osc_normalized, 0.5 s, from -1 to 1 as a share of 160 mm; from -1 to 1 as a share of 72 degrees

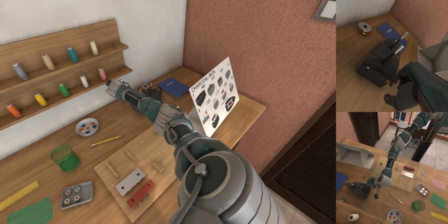R 565 -557 89, -2 0 -100, -21 -98 0, 8, tips 15 30 125, 15 63 125, 6 43 74, -10 40 66, -21 39 60. Base. Head -60 45. Camera 94 -75 708, 36 -61 -71, -86 -51 0

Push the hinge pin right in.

[-0.054, 0.026, 0.030, 0.000, -0.002, 0.003, 0.83, 0.000, 0.000, 0.000, 0.000, 0.000, 0.000, 0.000, 0.000, 0.000, 0.000, 0.000, 0.000, 0.000, 0.000, 0.000, 0.000, 0.000, 0.000, 0.000, 0.000]
